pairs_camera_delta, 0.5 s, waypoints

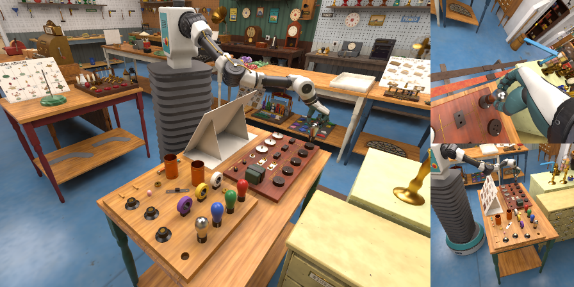R 490 -90 1079, -1 86 52, 100 0 2, 31, tips 15 22 124, 23 66 126, 6 69 125, -10 43 56, -22 42 51. Base. Camera 597, 1 -86 -51

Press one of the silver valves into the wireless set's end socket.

position x=+3 y=-1 z=+5 rotation rx=+0.1 ry=-0.4 rz=-0.2 grip=-15 thumb thumb_x=+1 thumb_y=+11 thumb_z=-2 index index_x=-1 index_y=-5 index_z=-1 middle middle_x=+0 middle_y=-6 middle_z=-2 ring ring_x=+0 ring_y=-1 ring_z=+0 little little_x=+0 little_y=+0 little_z=+0 | base forward=+0 left=+0 turn_left=+0.0
